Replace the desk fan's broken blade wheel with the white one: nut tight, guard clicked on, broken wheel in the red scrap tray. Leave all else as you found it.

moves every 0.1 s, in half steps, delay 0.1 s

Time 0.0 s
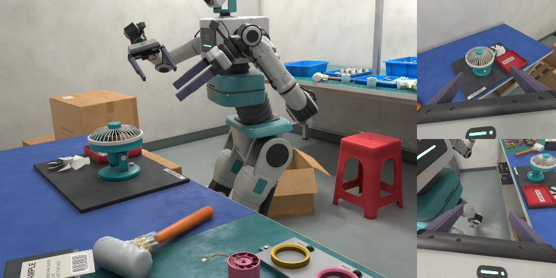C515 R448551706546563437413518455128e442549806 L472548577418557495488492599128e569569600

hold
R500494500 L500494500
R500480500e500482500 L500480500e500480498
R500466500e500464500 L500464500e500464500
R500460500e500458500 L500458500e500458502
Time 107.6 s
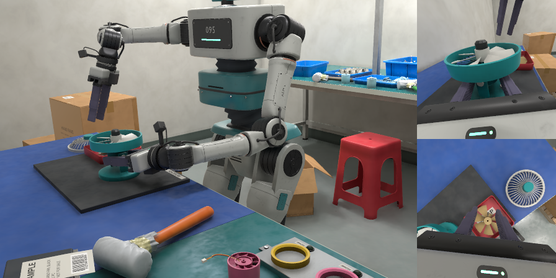C515 R399576619470595492518514597051e404511695 L423593569422516560561500579059e539580568

R455532584509468515500
R455530584507468515503
R457530584507468515500
R457530582507466515500
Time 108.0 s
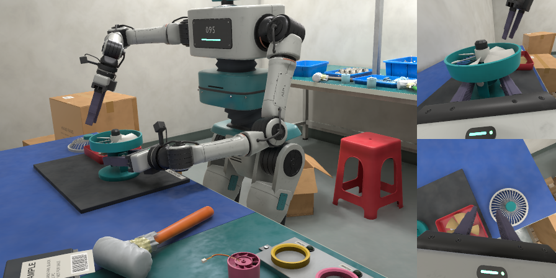C515 R389583638462592488492509599054e408513717 L423593569422516560561500579059e539580568

R457530580506468513500
R464532567506472513500
R479536542506476511500
R489530520505486507503
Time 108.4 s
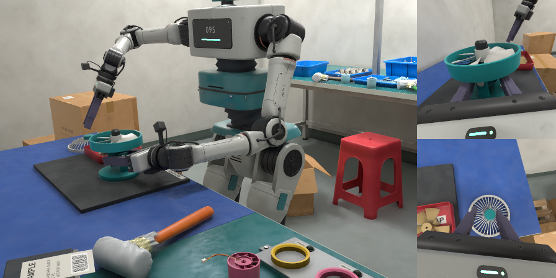C515 R381590654455588483468502595054e417515737 L423593569422516560561500579059e539580568

R495514507503494504500
R498502500
hold
hold
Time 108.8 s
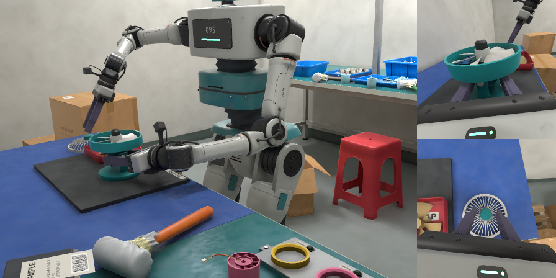C515 R380592655454587482464500593057e419515740 L423593569422516560561500579059e539580568

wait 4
R500502498
hold
R498500498
hold
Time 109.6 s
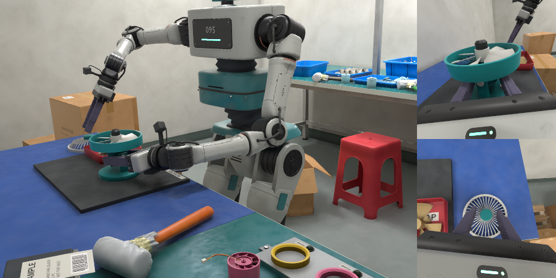C515 R380592655454587482464500593057e419515739 L423593569422516560561500579059e539580568

hold
R500514500
R500528500500502500500
R500534502
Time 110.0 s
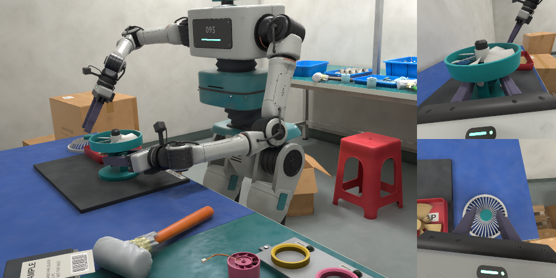C515 R380593655454587482464500593057e419515739 L423593569422516560561500579059e539580568

R500530502
R498516500
R500506500
hold
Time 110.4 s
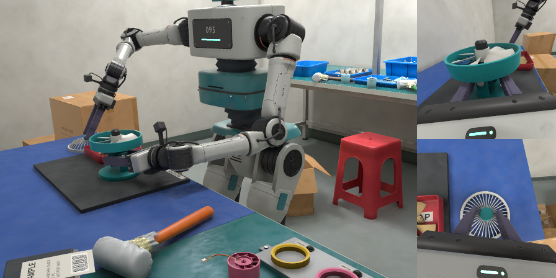C515 R380599655454587483465500594057e418517738 L423593569422516561561500579059e539580568

R500500500500500500460
R498500500500500500460
R498500500500500500460
hold
R500500500502500500460
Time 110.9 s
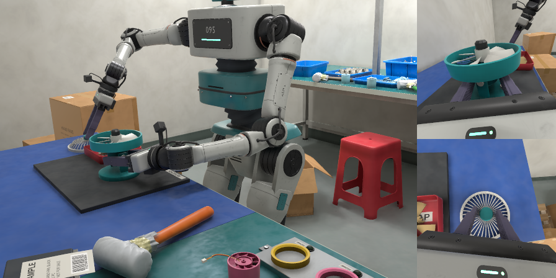C515 R380599655454587483465500594042e418517738 L423593569422516561561500579059e539580568

R500500498500500500490
R500502498500500500490
R500502500500500500490
hold
hold
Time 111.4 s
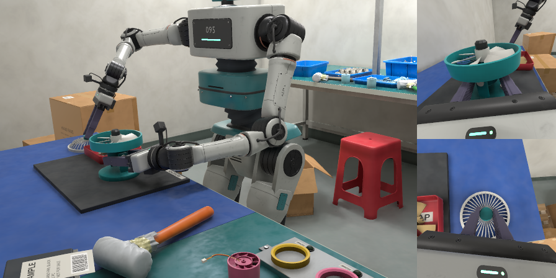C515 R380599655454587483465500594036e418517738 L423593569422516561561500579059e539580568

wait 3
R502470498502494498500e503486508
R503438493502488498500e506474513
R510420476502482498500e503476506
R523416454502480498500
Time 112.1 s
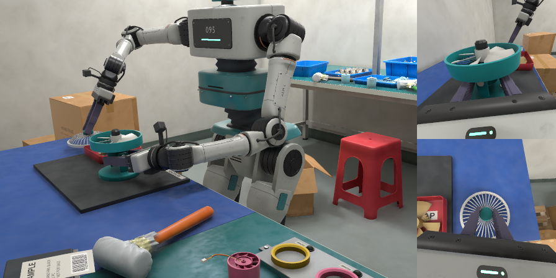C515 R380593655456588481461500592036e419514739 L423593569422516561561500579059e539580568

R533426432502480500500
R541442416500478500500
R544452410500480498500
R544454410500480498500
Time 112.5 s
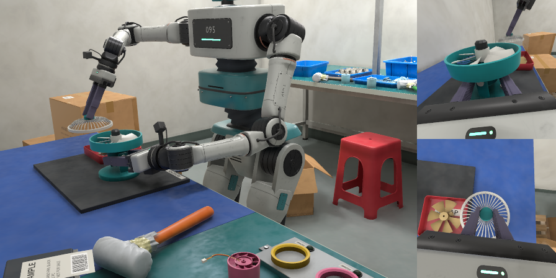C515 R387576641460588475446499584036e414511732 L423593569422516561561500579059e539580568

R544454410500480500500e469478422
R546454409500480500500e473476421
R545456407500480498500e478474418
R545462405500480498500
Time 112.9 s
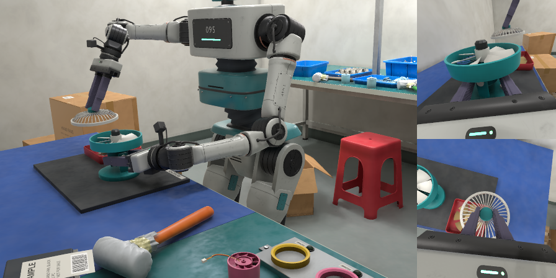C515 R397566621465589470434499575036e407507715 L423593569422516561561500579059e539580568

R547470405500480500500
R549478403498480500500
R548486401496480501500
R548494401498480500500
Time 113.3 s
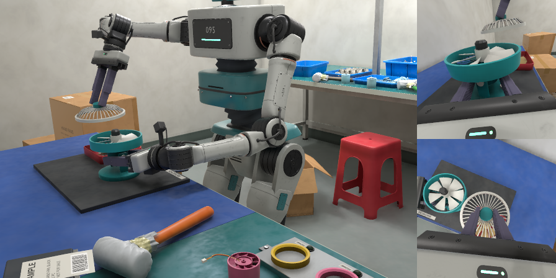C515 R408559600470589465423499564036e404503694 L423593569422516561561500579059e539580568

R550498400498480500500e514490411
R550500400496480501500
R549504405496480501500
R544514414496480501500
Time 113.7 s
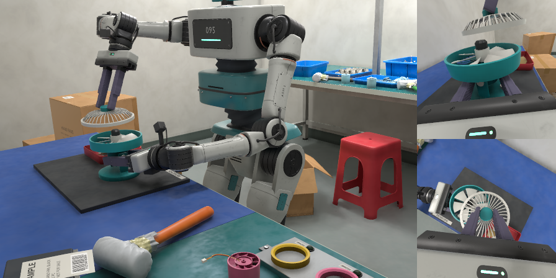C515 R419558577476588460415500552036e407501674 L423593569422516561561500579059e539580568

R529532442496482503500
R510544476498486502500
R501530494
hold
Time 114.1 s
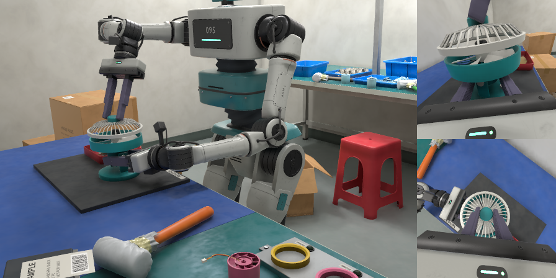C515 R426564564480588456408499540036e411505663 L423593569422516561561500579059e539580568

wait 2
R498502500
R498502500
R498502502
R498502502
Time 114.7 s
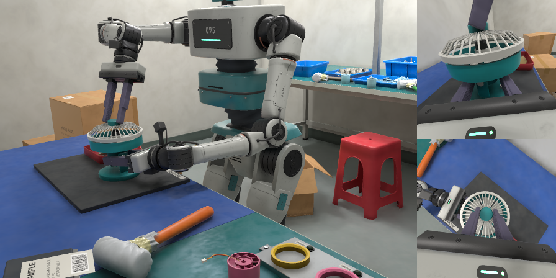C515 R426566564481588456408500540036e410506663 L423593569422516561561500579059e539580568

hold
hold
hold
R500506498498500498500
R500512498
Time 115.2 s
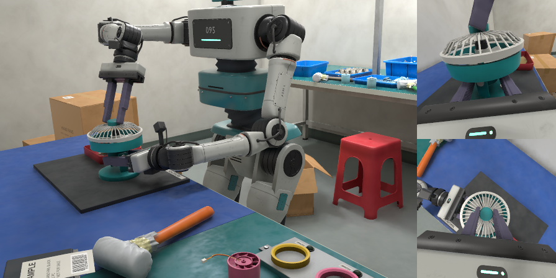C515 R426566565481587456408500540036e410506664 L423593569422516561561500579059e539580568

R500516498
R496520501
R498526500
R496536501
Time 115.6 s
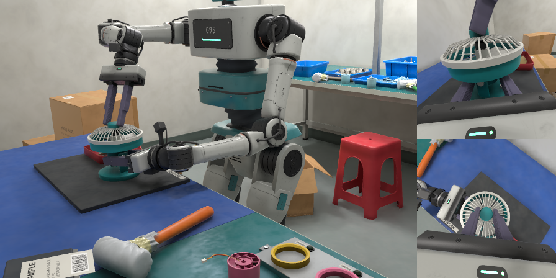C515 R426568564481587454408500540036e410508664 L423593569422516561561500579059e539580568

R496546501
R496554501
R496556501
R496554501
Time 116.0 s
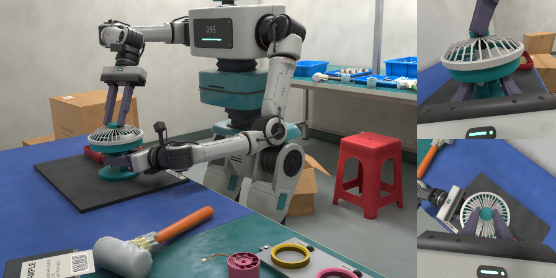C515 R426568564479586452408500540036e410509664 L423593569422516561561500579059e538580568

R496540501
R496526501
R496512501
R496500501
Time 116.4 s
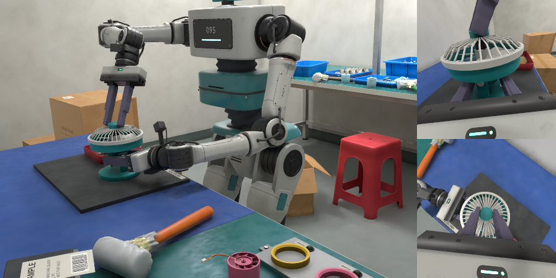C515 R426568564480586454408500540036e410508664 L423593569422516560561500579059e539580568

R496496501
hold
hold
R498498500500500500520 L502504498500500498529
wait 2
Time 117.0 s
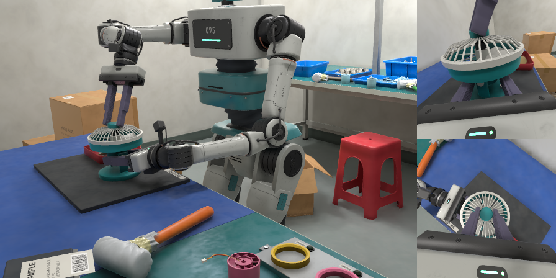C515 R426568564481587455408501540036e410508664 L423593569422517560561500579059e539580568

hold
hold
L500498498
R502494500 L501496496
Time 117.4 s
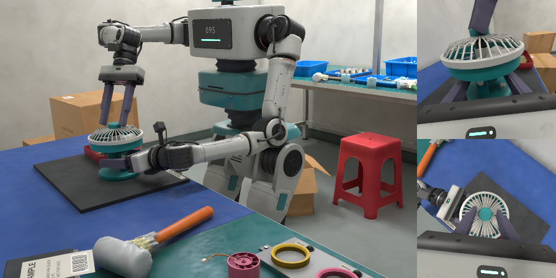C515 R426567564481587455408501540056e410508664 L423594569422517560561499579088e539580568

R502468502 L520494485
R503440508500500500514 L541490469
R510420525e497454519 L559488454
R519410541500500500527e497446529 L570484444
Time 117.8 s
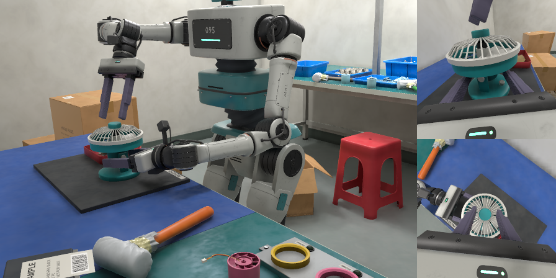C515 R426560565481587455408501540056e410505665 L428593565422518560561499579088e543580566

R521408551 L576478443
R521410551502500500534 L574470445
R517426542 L566458448
R513448530 L559450452e533486478
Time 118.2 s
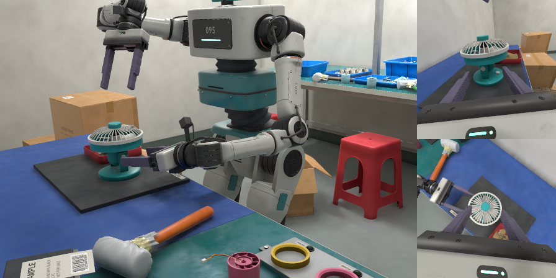C515 R430543574481587454408501540082e409493672 L442589554422518560561499579088e554578561

R507474515 L547456464
R503492506 L532468474
L518484485
hold
